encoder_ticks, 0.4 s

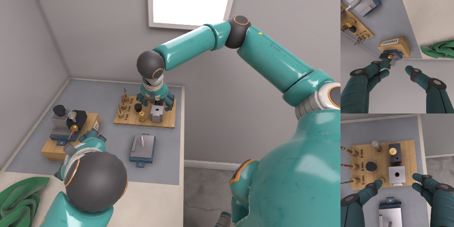R joints 116 51 -84 98 88 -97 -137, 526 -142 103, 16 -30 -94, -88 -47 0, 64, tips 0 -41 145, 12 40 146, -12 40 146. L joints 71 64 -21 134 55 -94 -16, 517 172 202, 73 -19 -65, 3 97 -25, 34, tips 0 26 146, 12 -25 147, -12 -25 147. Torso joints 430. Base. Camera 224 253 587, 35 -59 -73, -83 -56 4
3367,2624,1091,3161,3047,943,488,64,0,-41,145,12,40,146,-12,40,146,2853,2772,1805,3577,2679,983,1861,34,0,26,146,12,-25,147,-12,-25,147,430,0,0,2048

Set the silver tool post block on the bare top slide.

3318,2622,1073,3160,3001,985,484,65,0,-41,145,12,41,146,-12,41,146,2852,2772,1805,3577,2679,983,1860,34,0,27,145,12,-25,147,-12,-25,147,430,0,0,2048
